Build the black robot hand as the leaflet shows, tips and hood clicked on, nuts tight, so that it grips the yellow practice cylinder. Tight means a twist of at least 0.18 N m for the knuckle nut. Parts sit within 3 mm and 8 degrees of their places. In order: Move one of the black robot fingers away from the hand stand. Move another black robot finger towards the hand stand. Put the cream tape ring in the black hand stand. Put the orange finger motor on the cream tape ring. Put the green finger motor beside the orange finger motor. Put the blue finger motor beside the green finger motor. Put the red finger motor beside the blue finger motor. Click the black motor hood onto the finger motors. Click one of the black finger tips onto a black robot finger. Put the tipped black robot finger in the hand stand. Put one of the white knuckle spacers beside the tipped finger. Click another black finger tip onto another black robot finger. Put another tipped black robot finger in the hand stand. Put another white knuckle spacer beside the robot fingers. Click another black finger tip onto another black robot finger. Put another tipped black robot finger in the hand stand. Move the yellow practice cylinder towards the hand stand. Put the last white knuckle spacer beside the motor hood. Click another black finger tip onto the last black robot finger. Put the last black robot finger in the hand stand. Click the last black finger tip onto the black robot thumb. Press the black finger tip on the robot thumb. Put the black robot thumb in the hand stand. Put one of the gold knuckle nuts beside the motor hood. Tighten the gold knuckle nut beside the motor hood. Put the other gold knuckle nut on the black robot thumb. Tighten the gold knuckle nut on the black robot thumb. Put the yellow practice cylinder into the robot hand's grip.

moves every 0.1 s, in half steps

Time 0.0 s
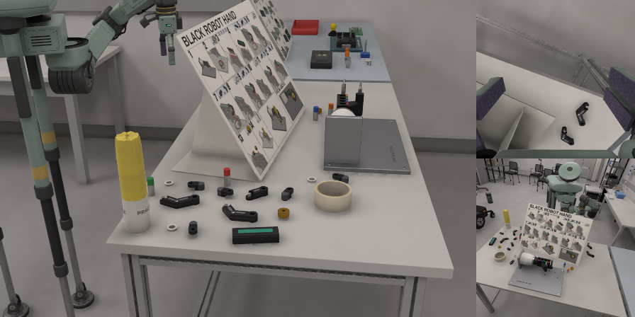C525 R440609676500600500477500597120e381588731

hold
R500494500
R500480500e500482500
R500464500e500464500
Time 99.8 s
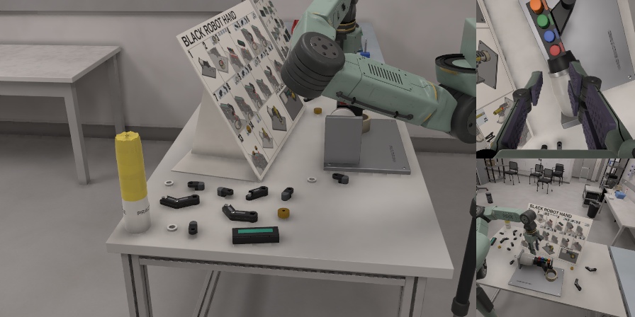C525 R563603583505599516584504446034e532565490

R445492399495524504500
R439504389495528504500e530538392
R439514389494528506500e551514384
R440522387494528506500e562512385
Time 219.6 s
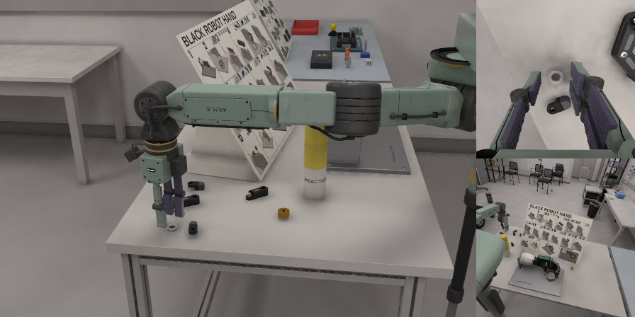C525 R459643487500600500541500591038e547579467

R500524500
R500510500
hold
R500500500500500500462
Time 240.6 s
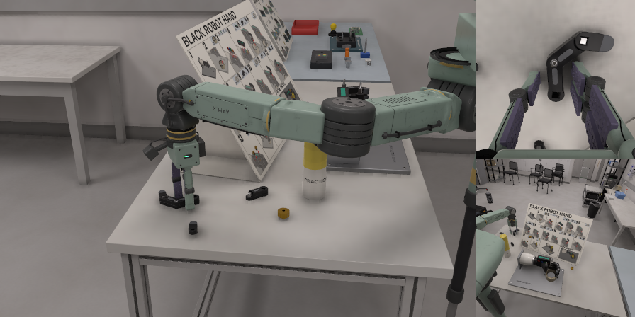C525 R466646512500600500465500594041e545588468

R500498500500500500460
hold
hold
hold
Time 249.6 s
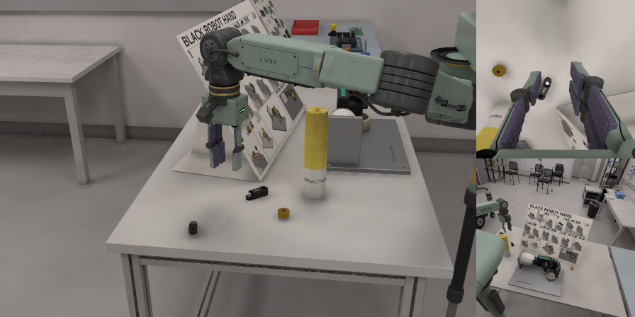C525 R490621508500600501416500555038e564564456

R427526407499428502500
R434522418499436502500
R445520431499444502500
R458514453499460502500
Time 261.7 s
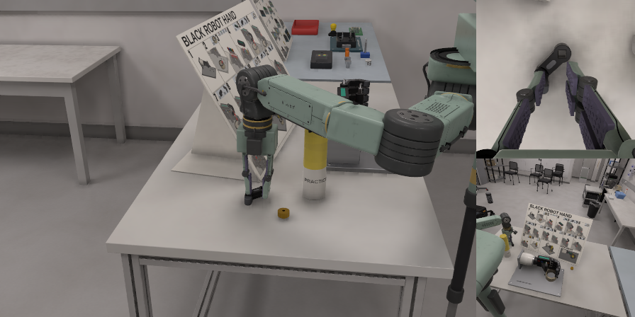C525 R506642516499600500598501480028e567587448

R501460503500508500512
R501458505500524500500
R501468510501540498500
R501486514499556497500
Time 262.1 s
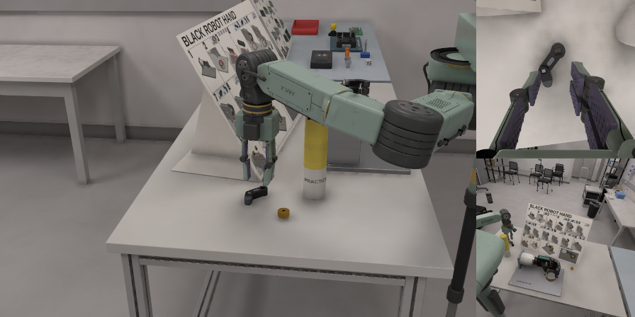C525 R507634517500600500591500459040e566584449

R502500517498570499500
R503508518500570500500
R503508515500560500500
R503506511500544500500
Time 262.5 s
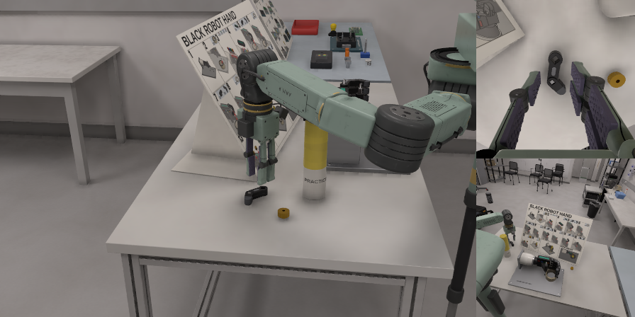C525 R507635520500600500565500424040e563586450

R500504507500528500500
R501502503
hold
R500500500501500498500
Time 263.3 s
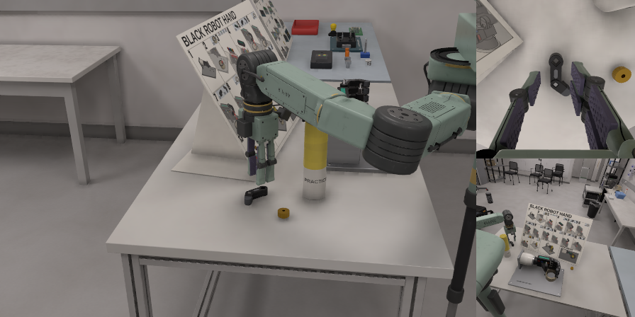C525 R507636521500600500555500416040e562587451

R500522500
R501536498
R501544498501500503500
R500538500e502530497
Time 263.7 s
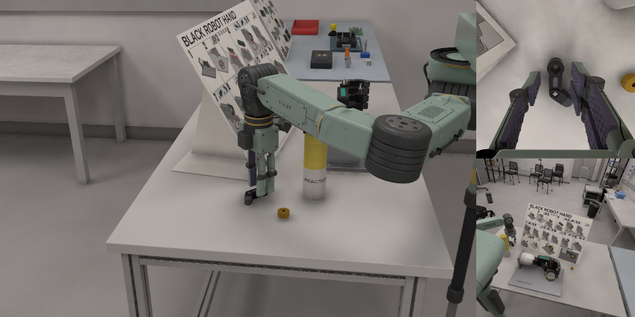C525 R507644521499600500555500416040e563590450

R502526501e501518498
Re500506500
R500504500
hold
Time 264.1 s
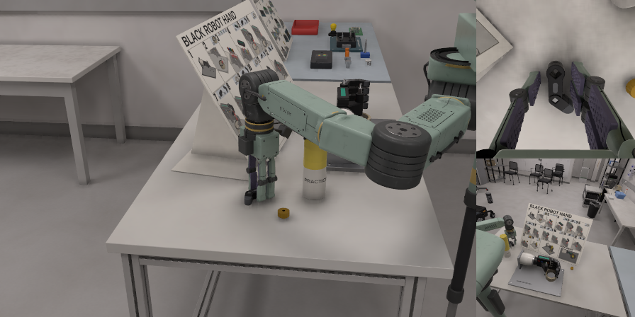C525 R507646521499600500555501416040e563593450

R500500500500500500460
hold
hold
hold
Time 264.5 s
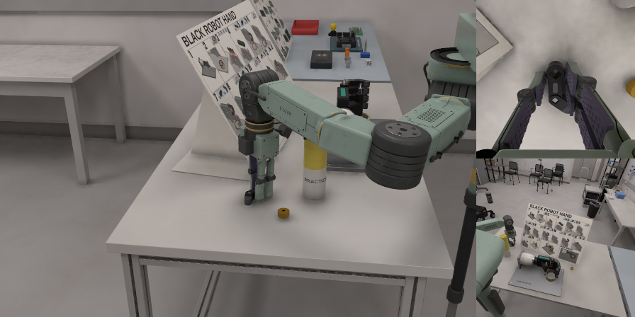C525 R508646521499600500555501416022e563593450

hold
hold
hold
hold
R500492500
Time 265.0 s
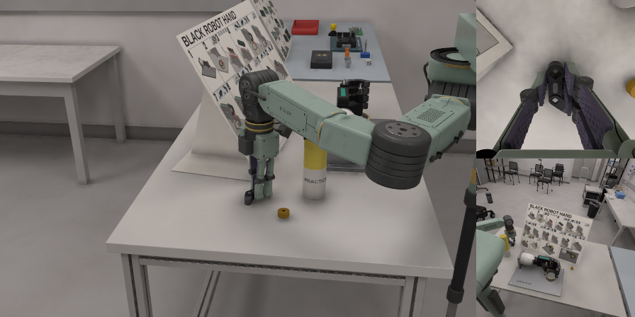C525 R508646521499600500555501416021e563593450

R500480500
R502462504500496500500
R509446512500490500500
R520436530501476498500
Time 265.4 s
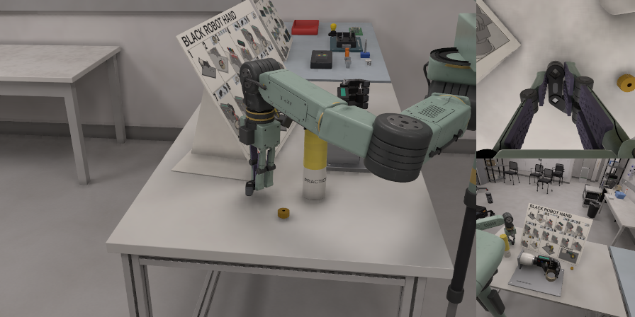C525 R508639522499600500558501418021e563589450

R533432547501460498500
R545434565498442499500
R557436581500428500500
R561440586501424498500
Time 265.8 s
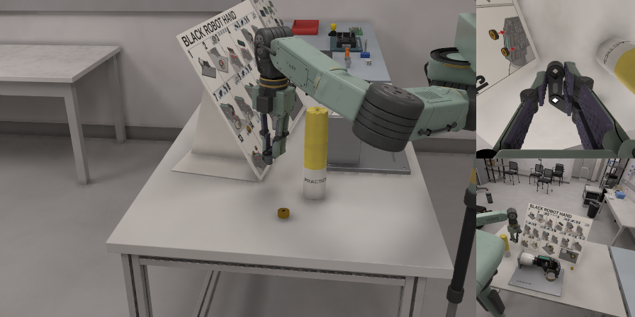C525 R516626533499600499581500442021e558577456

R565438591503420499500
R564438593503420499500
R564438593503420499500e473438563
R564438593501420498500e459464571
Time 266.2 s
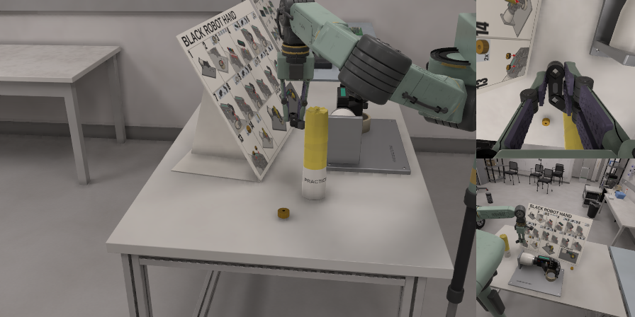C525 R531611555499600500600501504021e554560468

R564438593501418498500e450482579
R563438592501418498500e453482586
R562440589503420499500e464472590
R567442592503418499500e465476600
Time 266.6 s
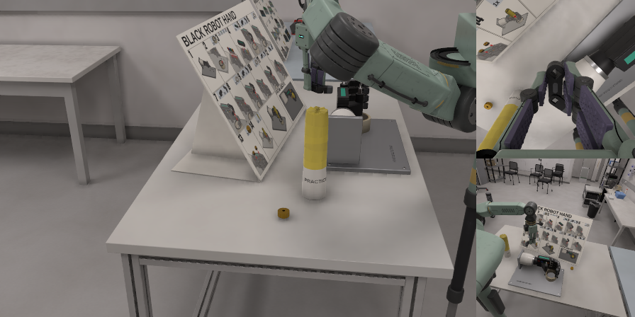C525 R545597575499600500579501561021e544555487

R568452586500420500500e467486601
R574470580500420500500e474490601
R577494570503422499500e477502591
R589522563503418499500e477510588
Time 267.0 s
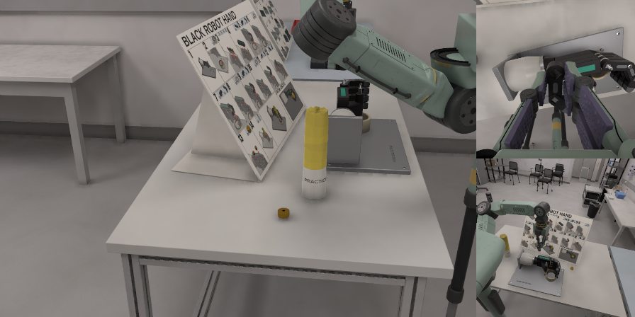C525 R561590593499600500532501595021e538552509

R594544554501420498500e479516587
R585548545501430498500e483522581
R572544535503440499500e489522570
R550532525503458499500e493520552
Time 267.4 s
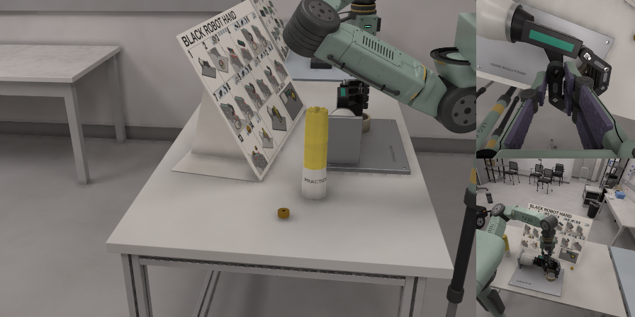C525 R580600603499600500479500598021e535556527

R530520515501474498500e498510531
R515508506e499502513
R504502500500496500500
hold
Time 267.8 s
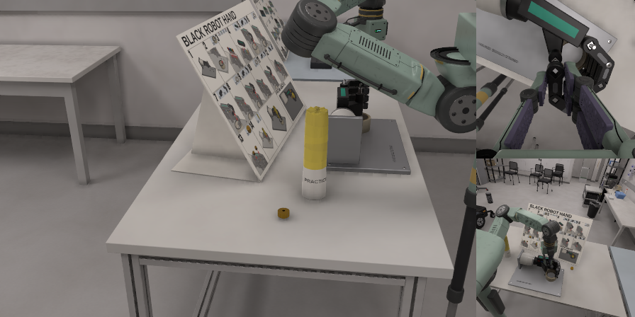C525 R584602605500600500468500595021e535557531

hold
R499504502
R499512502
R498524499
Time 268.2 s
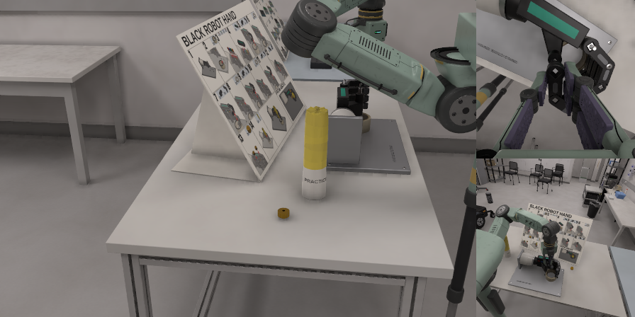C525 R584604605499600500467500595021e534557531

R498532499501500498500
R500534500
R500530500
R500522500
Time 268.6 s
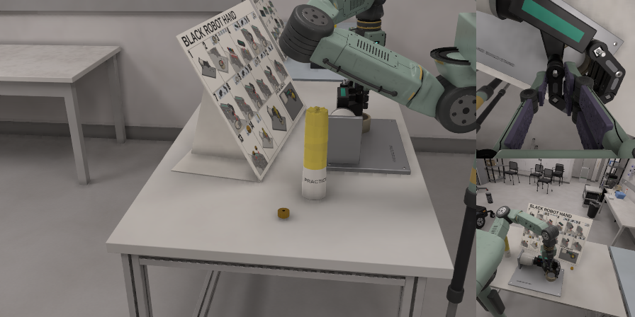C525 R584611605500600500467500594021e533560531

R500514500
hold
hold
R500500500500500500515
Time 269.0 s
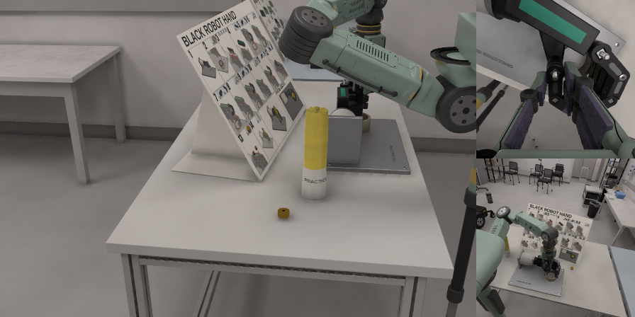C525 R584612605500600500467500595021e533560531

R500500500500500500509
hold
hold
hold
hold
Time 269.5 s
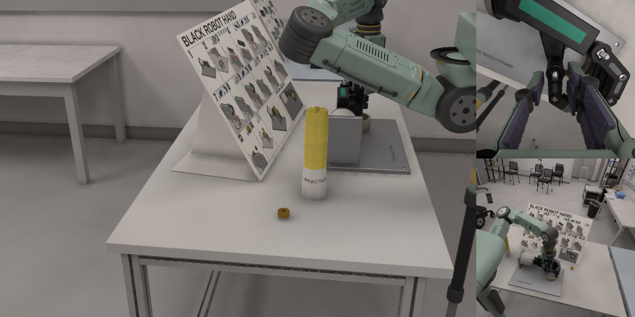C525 R584612605500600500467500595030e533560531

R500492500
R500482500
R499464502e505492503
R496448507e508486507
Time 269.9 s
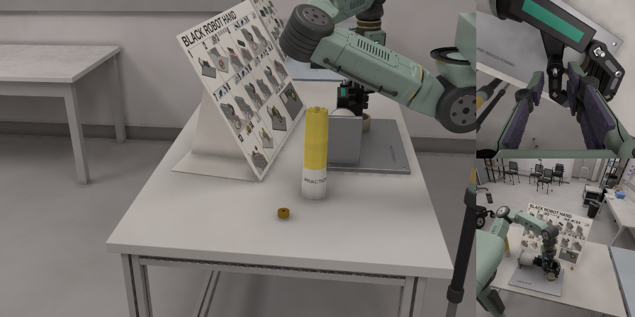C525 R584608605500600500467500594030e533559531

R492432518500504500500e513478514
R486422531500510500514e516474528
R479430548500514500500e516480540
R471444562500516500500e517488551
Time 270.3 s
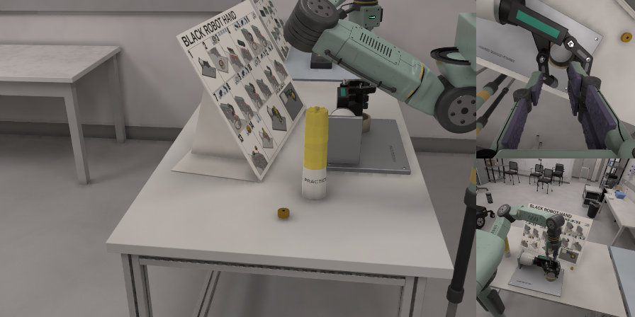C525 R581593612500600501473500596037e536554536

R467482569499518502500e509504556
R467514573499520502500
R466552575500522500500
R464578574502520501500
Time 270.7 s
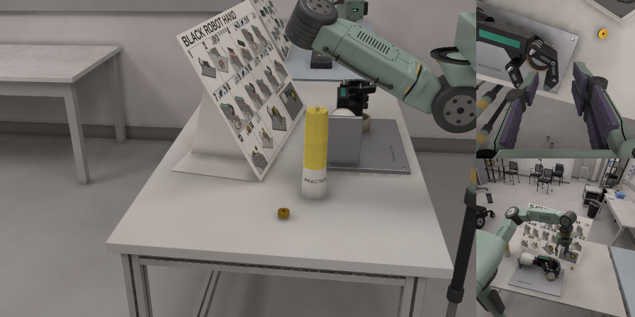C525 R575592625500600499486501599044e538558548

R463590576502520501500
R465592577502522501500
R465592577502520501500
R465590572503520502500
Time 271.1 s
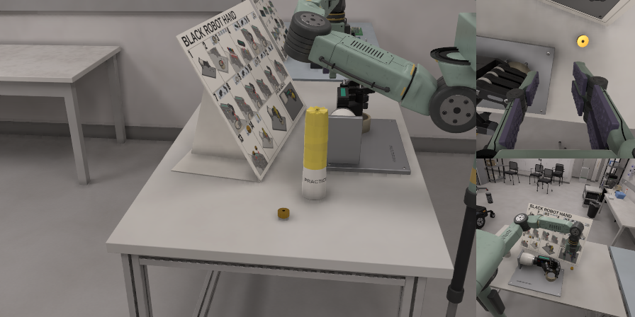C525 R566613643501600499503501600044e537568560

R469582565503518502500
R475568555502514501500e508546539
R482548538502510501500
R489532524502508501500
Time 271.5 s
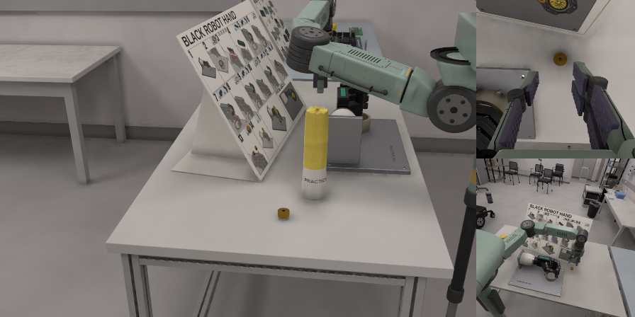C525 R561626654501600499513501599044e539577568

R494516510
hold
hold
R500510500
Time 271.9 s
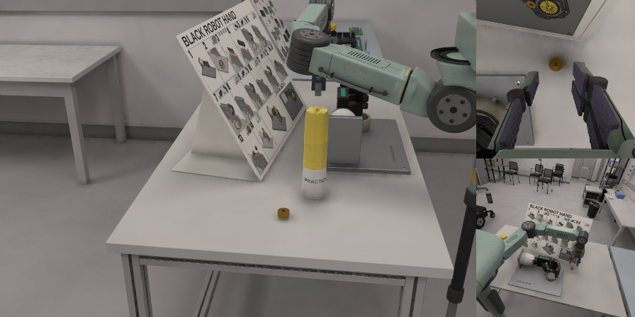C525 R560629656500600500516500599044e539578569

R500522500502500501500
R500540500
R500550500
R502554501
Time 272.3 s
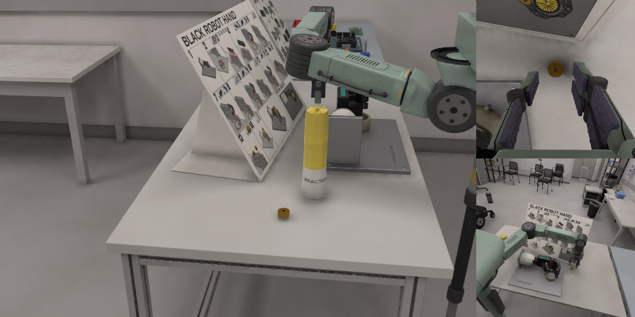C525 R560637656500600500516500599044e538582569

R500550500
R500538500
R500524500
hold
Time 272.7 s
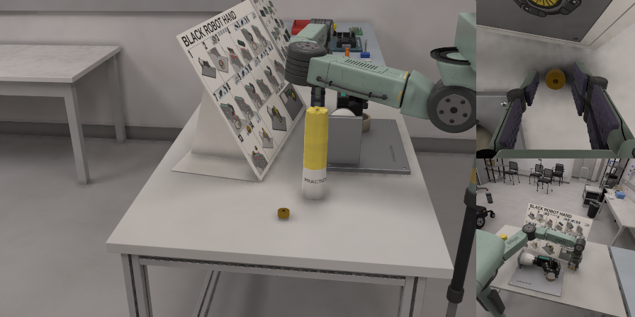C525 R559645657500600500516500599044e538586569

R500504500
R500500500
R500500500500500500460
R500500500500500500460
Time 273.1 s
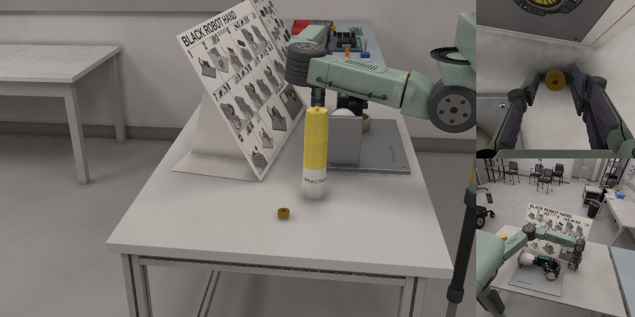C525 R560646657500600500516500599040e538586569

R500500500500500500460
R500500500500500500464
hold
hold
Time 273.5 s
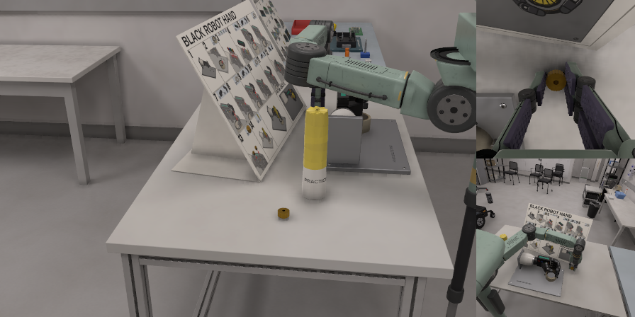C525 R560646657500600500516500599024e538586569

hold
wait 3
R500490500
R501478498
R502458497502496501500
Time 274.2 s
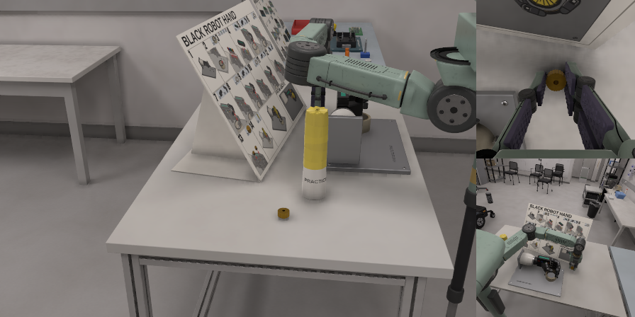C525 R560644656500600500516500599024e538585568

R503442490500492500500
R506424473500486500500
R512412456500478500500
R516406440498468499500
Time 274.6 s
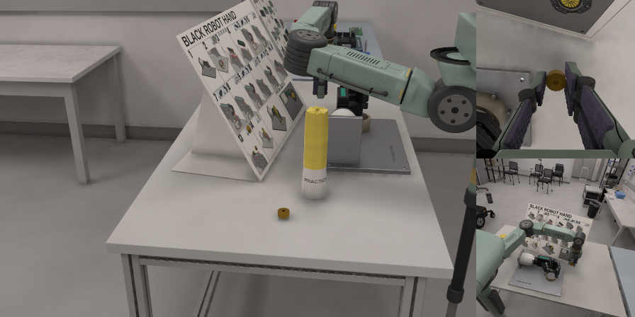C525 R561628651499600502505498600024e537576564

R520402429498460499500
R522404422498456499500e495446441
R522406418498454499500e497448438
R522422418497456498500
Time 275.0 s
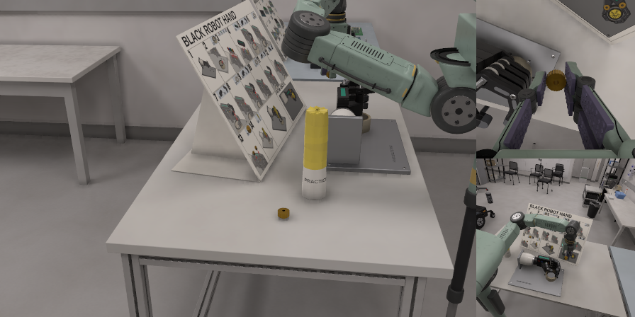C525 R566607635499600502473498596024e536564551

R523442416498458499500
R522472422499460497500
R519494430499466497500
R513510450497476498500
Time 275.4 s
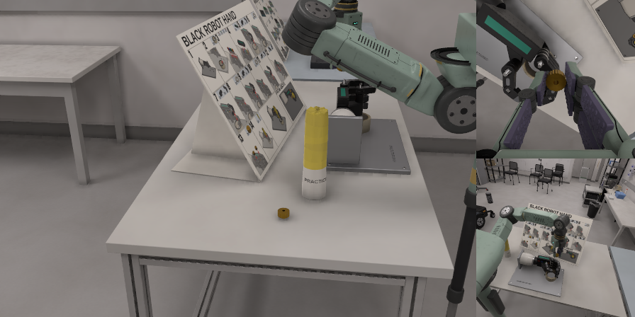C525 R571600618499600502447498585024e535557536

R507516467498484499500
R505512484
hold
hold
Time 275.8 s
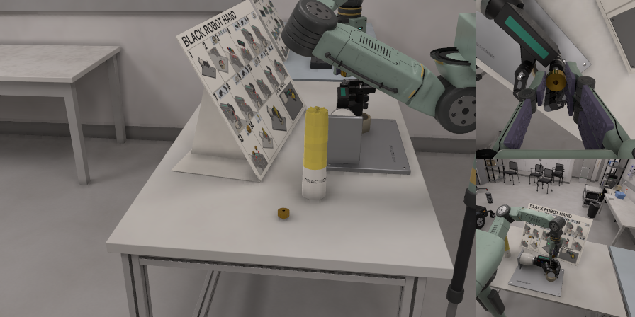C525 R572602614499600501441499581024e535557532

hold
R498504499
R497510501498500499500
R497518501e494514506
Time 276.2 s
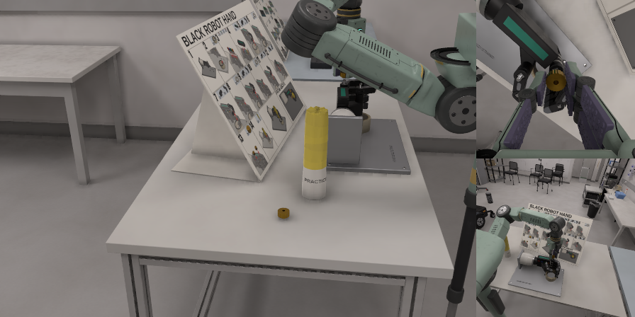C525 R571603614500600500441500581024e535557532

R499522502
R500518500
R500512500
hold
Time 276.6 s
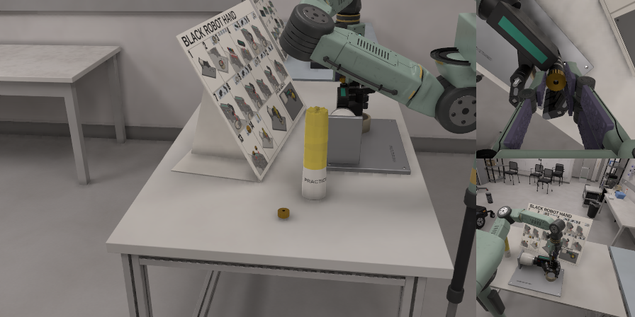C525 R571607614500600500441500581024e534559533

hold
R499502502500544500500
R499502502500588500500
R499502502500604500500e482550520
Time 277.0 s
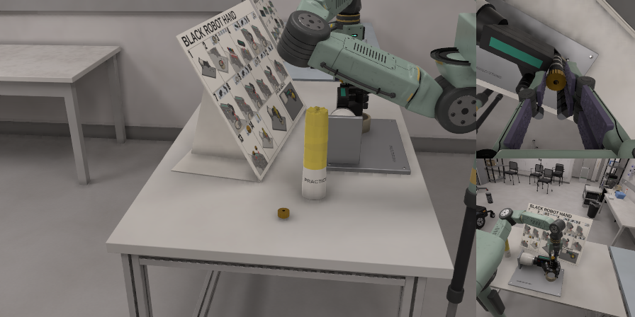C525 R571607614500600500479500598024e532563534

R499502502500608500500
R499502502500608500500e494518506
R499502502500608500500e499506502
R499502502500608500500e500500500
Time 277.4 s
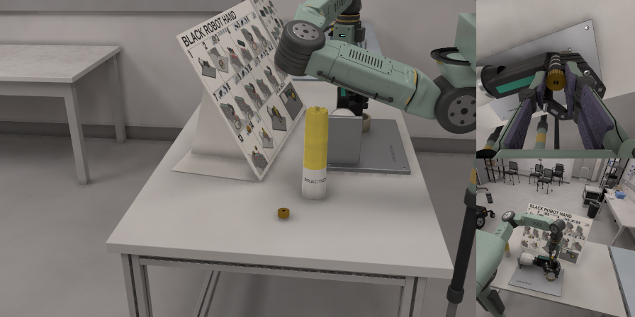C525 R571607614500600500556500583024e530568537

R499502502500610500500e502494497
R500502500500608500500e501498498
R500502500500606500500e500500500
R500502500500610500500e498506503
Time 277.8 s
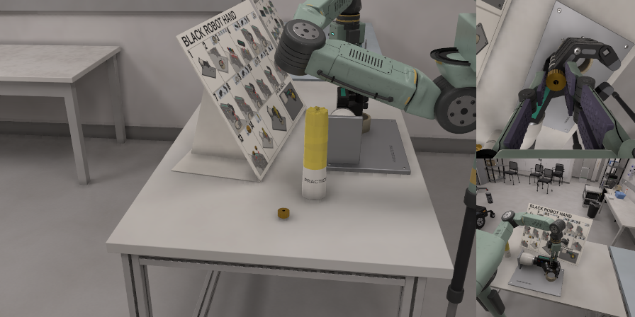C525 R571607614500600500596500526024e531568536

R500502500500608500500e499502502
R500502500500608500500e501502503
R500502500500606500500e502494497
R500502500500608500500e499504502
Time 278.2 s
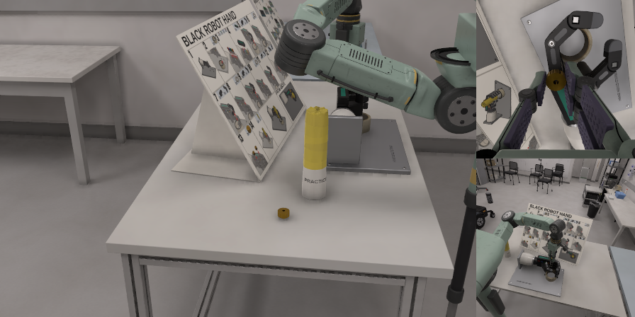C525 R571607614500600500586500449024e531568536

R500502500500610500500e500500500
R500502500500606500500e500504504
R500502500500608500500e502498501
R500502500500608500500e502498501
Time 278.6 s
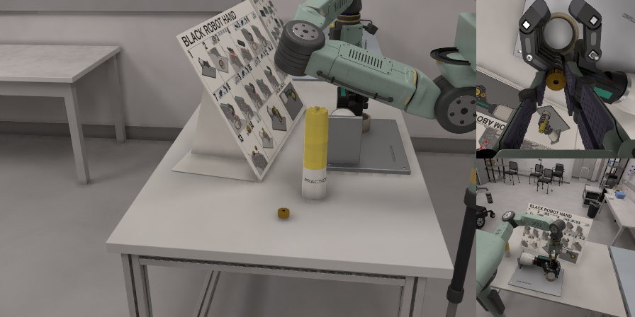C525 R572607614500600500522500402024e530568537

R500502500500608500500e501496498
R500502500500608500500e499502502
R498502499500606500500e500500500
R498502499499608502500e499506502
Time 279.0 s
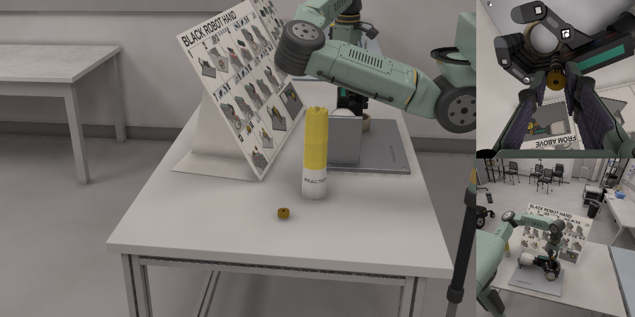C525 R572607614500600500444500417024e530568536

R498502499499608502500e500502500
R498502499500608500500e502494497
R498502499500606500500e501496498
R498502499500608500500
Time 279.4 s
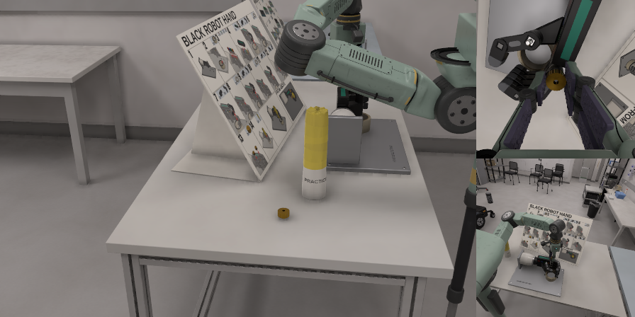C525 R572607614500600500402500482024e531568536

R498502499500600500500
R498502499500562500500
R500502500500524500500
hold
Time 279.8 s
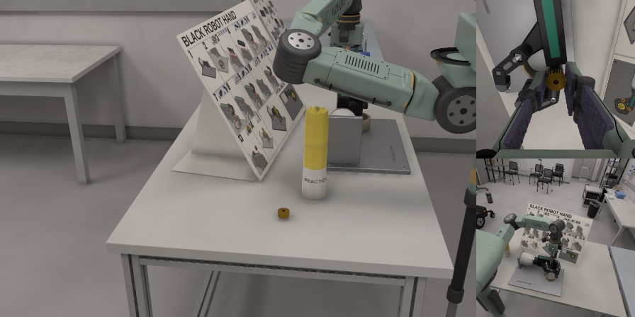C525 R571607614500600500405500530024e529574538

hold
R500502500500500500514
R500502500500500500506
hold
hold
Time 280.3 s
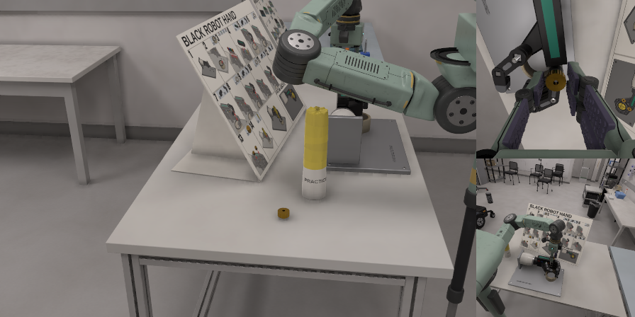C525 R571607614500600500405500531030e529574538

R500498500500474500500
R500498500500432500500
R500500500500402500500
R500500500500394500500e514450480
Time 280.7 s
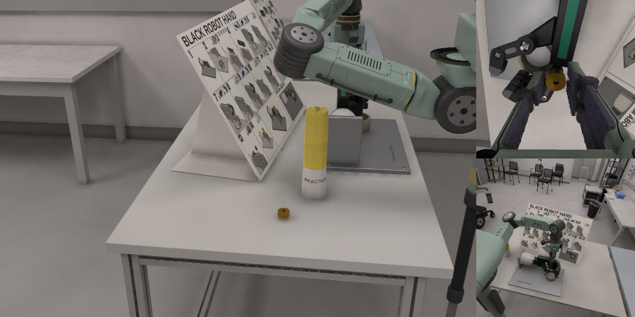C525 R571607614500600500401500488030e530569536

R500500500500394500500
R499498502500392500500
R499500502500394500500e508480493
R500500500500392500500e500500500
